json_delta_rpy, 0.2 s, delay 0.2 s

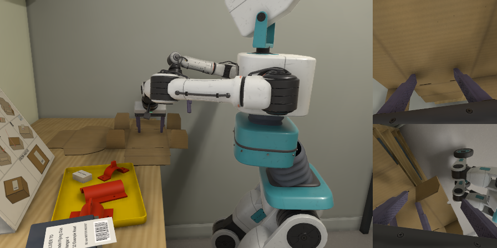R 401 -334 890, -12 36 -93, -93 29 23, 128. L 505 -254 819, 15 -57 -81, 97 25 0, 90. Base. Camera 181 967 1201, 12 -96 -27, -99 -14 3

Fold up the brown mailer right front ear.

{"right": {"position": {"x": 7.3, "y": -2.4, "z": -5.5}, "rotation": {"roll": -3.9, "pitch": -2.8, "yaw": 12.0}}, "left": {"grip": 0.71}}
